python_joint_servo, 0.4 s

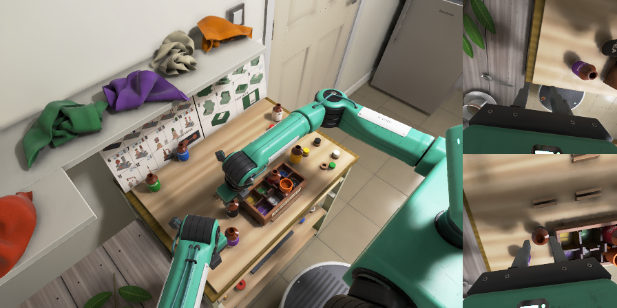R joints 89 -3 -87 88 -101 93 -90, 526 161 118, 18 0 -98, 1 -100 0, 41. L joints 124 75 -122 131 97 -85 54, 415 350 134, 0 0 -100, 1 -100 0, 41. Torso joints 554. Base. Camera 163 466 953, 47 -40 -79, -68 -74 -3
right.servo_j([1.555, -0.049, -1.525, 1.530, -1.769, 1.618, -1.578])
right.gripper.move(0.041)
left.servo_j([2.163, 1.313, -2.129, 2.286, 1.693, -1.489, 0.936])
left.gripper.move(0.041)
torso.move(0.554)
base.move(0.000, 0.000, 0.000)

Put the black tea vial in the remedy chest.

right.servo_j([1.538, -0.047, -1.543, 1.530, -1.786, 1.601, -1.576])
